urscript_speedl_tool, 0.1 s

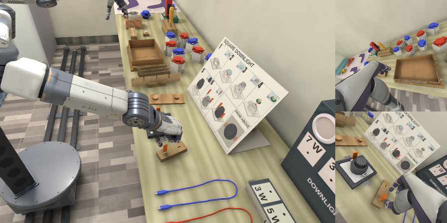R 20 583 501, 1 100 0, 87 -1 50, 15, tips 15 26 124, 15 68 126, 7 44 74, -10 40 66, -21 39 60. L -241 412 1192, 0 100 0, -68 0 -73, 96, tips 15 12 123, 21 -106 124, 4 -106 125, -13 -107 122, -28 -104 102. Base. Camera 1468, 3 67 75, 100 -4 0

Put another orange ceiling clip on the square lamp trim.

speedl(in_tool([-0.001, 0.003, 0.069, -0.01, 0.01, -0.09]), a=5) # right
rq_move(216) # right
set_thumb([0.000, 0.000, 0.000]) # right
set_index([0.000, 0.000, 0.000]) # right
set_middle([0.000, 0.000, 0.000]) # right
set_ring([0.000, 0.000, 0.000]) # right
set_little([0.000, 0.000, 0.000]) # right
speedl(in_tool([0.000, 0.000, 0.000, 0.00, 0.00, 0.00]), a=5) # left
rq_move(0) # left
set_thumb([0.000, 0.000, 0.000]) # left
set_index([0.000, 0.000, 0.000]) # left
set_middle([0.000, 0.000, 0.000]) # left
set_ring([0.000, 0.000, 0.000]) # left
set_little([0.000, 0.000, 0.000]) # left
set_base([0.000, 0.000, 0.00])
